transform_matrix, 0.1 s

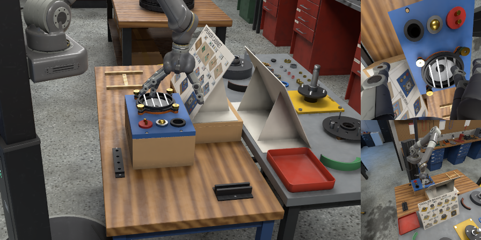R 447 -190 1011, -3 3 -100, -76 65 4, 152, tips 0 -91 176, 30 123 158, 0 89 179, -30 123 159. Base. Camera -371 -1417 1694, 50 73 -47, 84 -54 5
matrix: -0.647 -0.761 -0.033 0.447 -0.762 0.647 0.025 -0.190 0.002 0.041 -0.999 1.011; gripper: 0.152; thumb: 0.000 -0.091 0.176; index: 0.030 0.123 0.158; middle: 0.000 0.089 0.179; ring: -0.030 0.123 0.159
base: 0.000 0.000 0.000

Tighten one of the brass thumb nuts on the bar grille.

matrix: -0.634 -0.772 -0.039 0.447 -0.773 0.633 0.031 -0.189 0.001 0.050 -0.999 1.017; gripper: 0.136; thumb: 0.000 -0.080 0.176; index: 0.030 0.125 0.156; middle: 0.000 0.079 0.179; ring: -0.030 0.124 0.157
